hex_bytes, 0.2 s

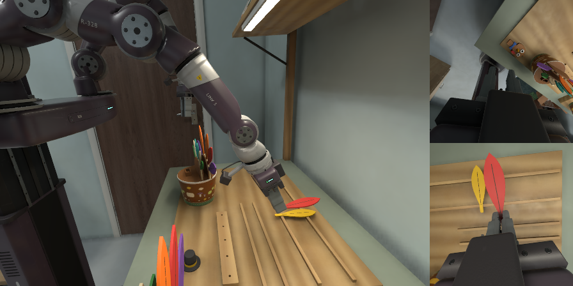R 143 317 451, 40 91 3, 13 -3 -99, 8. L -136 135 896, -8 99 -11, 55 -5 -83, 24. Base. Camera 413, -2 30 96, 100 6 0

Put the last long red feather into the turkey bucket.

7E36DE5ED82B8E4717FFF7AF84579C7227E8531BF6800800800
